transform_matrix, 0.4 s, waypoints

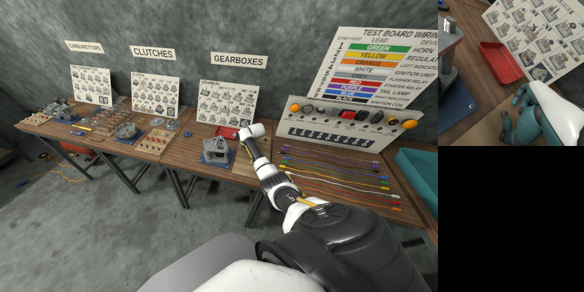R 564 -490 25, 0 -1 -100, 94 -33 0, 16, tips 18 25 107, 17 68 108, 7 44 64, -10 42 57, -22 41 51. Base. Head -29 46. Camera 64 -44 688, 61 -33 -72, -48 -88 0
matrix: 0.331 0.944 0.001 0.564 0.944 -0.331 -0.006 -0.490 -0.006 0.003 -1.000 0.025; gripper: 0.016; thumb: 0.018 0.025 0.107; index: 0.017 0.068 0.108; middle: 0.007 0.044 0.064; ring: -0.010 0.042 0.057; little: -0.022 0.041 0.051
base: 0.000 0.000 0.000
head: -0.499 0.801

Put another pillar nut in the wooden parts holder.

matrix: 0.331 0.944 -0.001 0.566 0.944 -0.331 -0.005 -0.479 -0.005 0.000 -1.000 0.118; thumb: 0.017 0.026 0.106; index: 0.017 0.070 0.108; middle: 0.007 0.044 0.074; ring: -0.010 0.041 0.065; little: -0.021 0.040 0.058
